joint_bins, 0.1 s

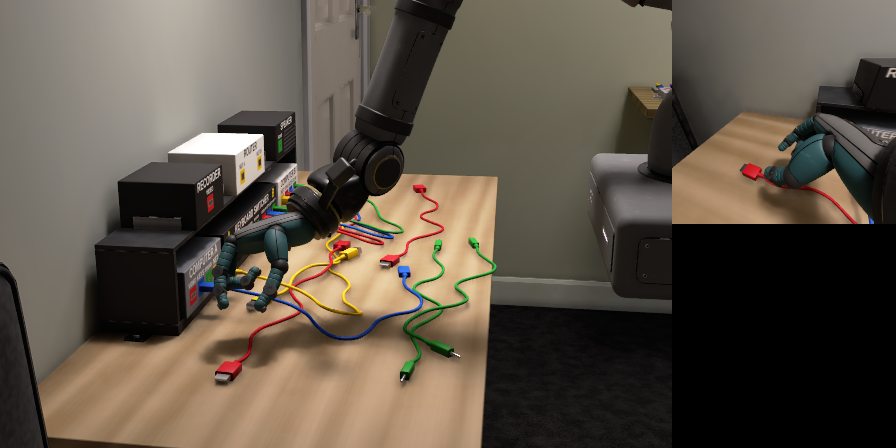R joints 11 55 11 106 -56 -37 73, 541 130 822, 4 72 -69, 100 -6 0, 16, tips 13 19 104, 13 60 106, 5 36 62. Torso joints 580. Base. Camera 283 1009 1165, 17 -95 -28, -98 -17 -1

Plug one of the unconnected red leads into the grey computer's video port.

122 135 128 125 143 127 119 50 128 128 128 128 128 128 128 128 128 128 128 128 128
